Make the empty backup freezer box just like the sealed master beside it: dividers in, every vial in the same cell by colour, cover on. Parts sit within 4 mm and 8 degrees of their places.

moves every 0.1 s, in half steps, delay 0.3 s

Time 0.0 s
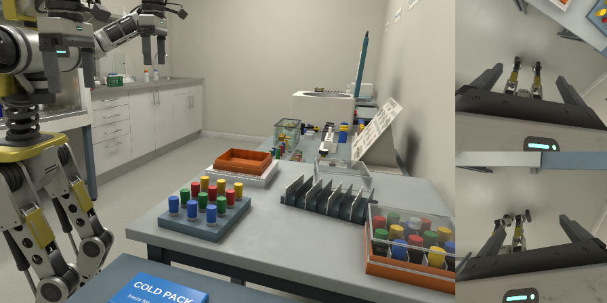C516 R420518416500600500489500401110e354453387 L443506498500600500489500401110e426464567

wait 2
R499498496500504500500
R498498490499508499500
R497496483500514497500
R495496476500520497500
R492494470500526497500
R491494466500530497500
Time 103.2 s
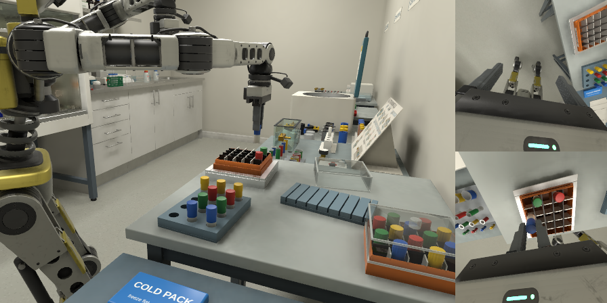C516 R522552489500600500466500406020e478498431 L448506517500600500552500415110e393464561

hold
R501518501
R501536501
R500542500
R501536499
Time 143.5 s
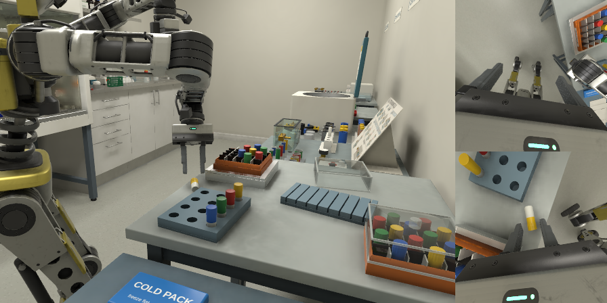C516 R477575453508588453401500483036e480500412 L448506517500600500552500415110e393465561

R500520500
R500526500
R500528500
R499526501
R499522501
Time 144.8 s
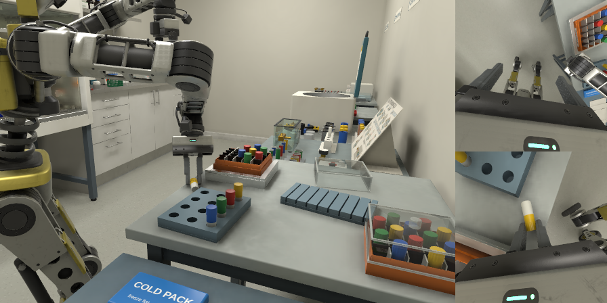C516 R476583453508588452401500483020e479505414 L448506517500600500552500415110e393465561

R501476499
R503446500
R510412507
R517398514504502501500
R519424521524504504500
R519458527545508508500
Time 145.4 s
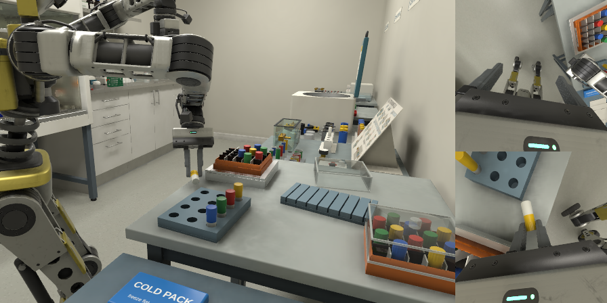C516 R478572454508588453401500483020e480499412 L448506517500600500552500415110e393465561

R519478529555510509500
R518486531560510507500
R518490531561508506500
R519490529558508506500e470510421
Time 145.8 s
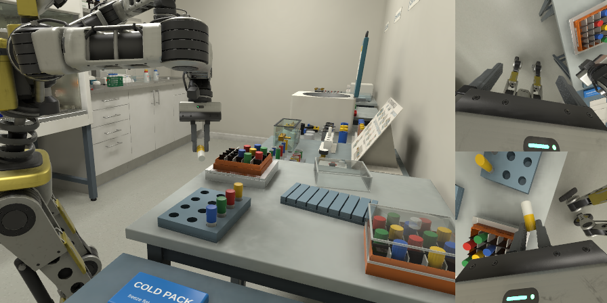C516 R482560459502598480401500489020e477495399 L448506517500600500552500415110e393465561

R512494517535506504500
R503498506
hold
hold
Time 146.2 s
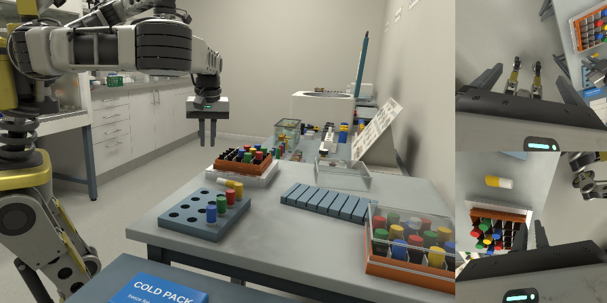C516 R485558465499598519400500495016e472497384 L448506516500600500552500415110e393464561

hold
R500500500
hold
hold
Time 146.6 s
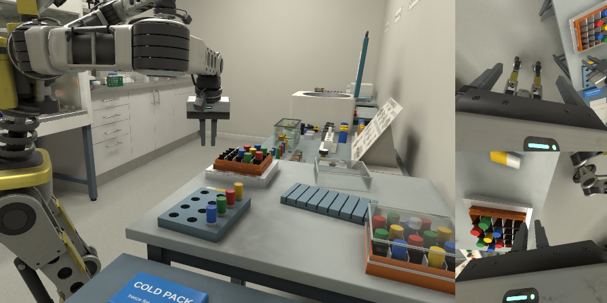C516 R485558465499598519400500495016e472497384 L448506517500600500552500415110e393465561

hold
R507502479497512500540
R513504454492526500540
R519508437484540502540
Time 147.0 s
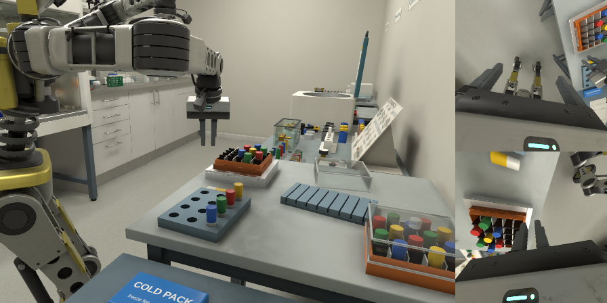C516 R485558465499598519400500495016e472497384 L448506517500600500552500415110e393464561

R521512426480550503526
R521526423480554503500
R520544425482550505500
R516560443490530504500
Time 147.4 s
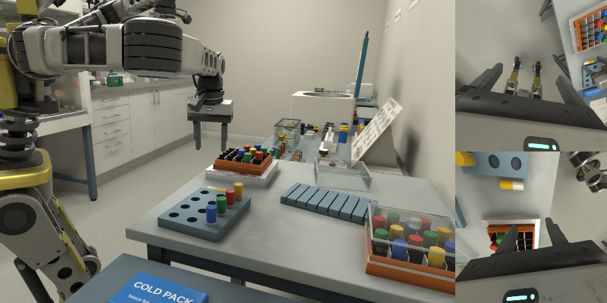C516 R489560452501600509403499523075e469498378 L448506517500600500552500415110e393464561

R511568466
R504554484
R501532496499500499500
R501514501
